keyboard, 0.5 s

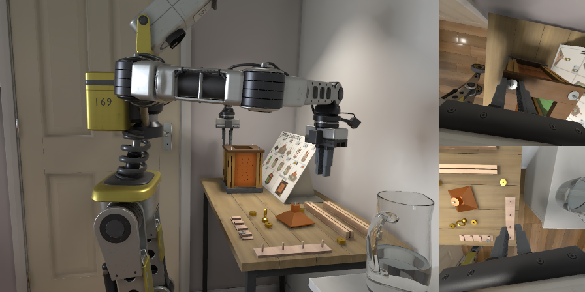R 288 184 832, 0 100 0, 42 0 -91, 16. L 42 203 1519, 0 100 0, 99 0 13, 20. Base. Camera 1199, 0 14 99, 100 -2 0

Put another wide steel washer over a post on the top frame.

L> z13
